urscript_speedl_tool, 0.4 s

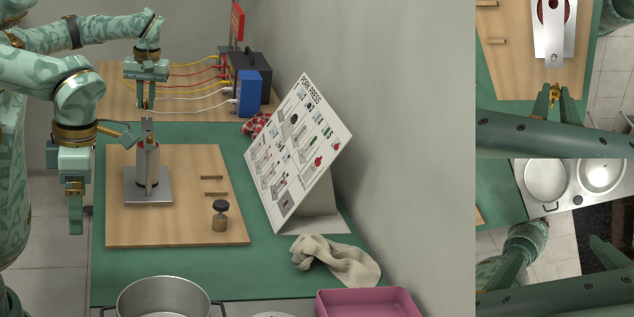R -212 577 938, 0 100 0, 17 0 -99, 110. L -185 677 1637, 0 100 1, -100 0 7, 17. Base. Camera 875, 4 45 89, 100 -8 0

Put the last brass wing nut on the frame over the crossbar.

speedl(in_tool([0.000, 0.000, 0.000, 0.00, 0.00, 0.00]), a=5) # right
rq_move(0) # right
speedl(in_tool([0.102, -0.022, -0.024, -0.01, 0.00, -0.43]), a=5) # left
rq_move(235) # left
set_base([0.000, 0.000, 0.000])
